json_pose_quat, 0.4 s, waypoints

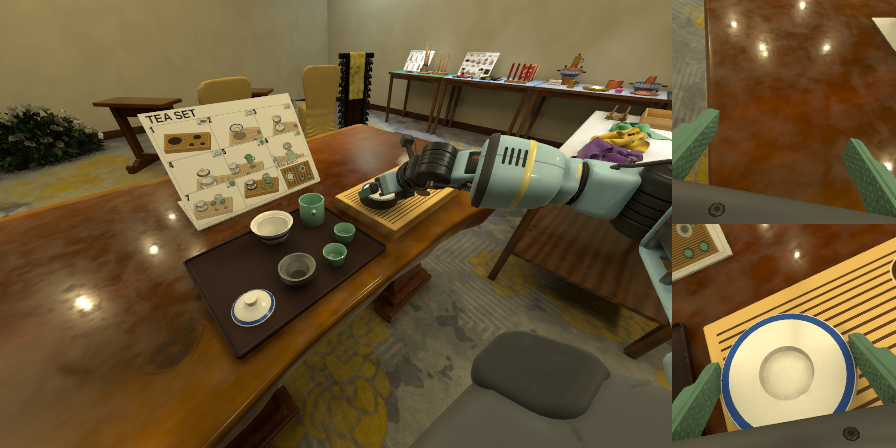R 652 -468 836, 77 -8 -63, -11 -99 0, 104. L 557 349 936, 79 -13 -60, -20 -98 -4, 105. Base. Head -33 38. Camera 233 -48 1165, 66 -43 -61, -55 -84 0
{"right": {"position": [0.652, -0.468, 0.836], "rotation": [0.022, 0.903, -0.048, 0.427], "gripper": 0.104}, "left": {"position": [0.557, 0.349, 0.936], "rotation": [0.026, 0.889, -0.097, 0.447], "gripper": 0.105}, "base": [0.000, 0.000, 0.000], "head": [-0.581, 0.659]}

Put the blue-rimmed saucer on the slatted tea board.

{"right": {"position": [0.664, -0.475, 0.814], "rotation": [0.024, 0.902, -0.054, 0.428], "gripper": 0.110}, "left": {"position": [0.557, 0.348, 0.936]}}
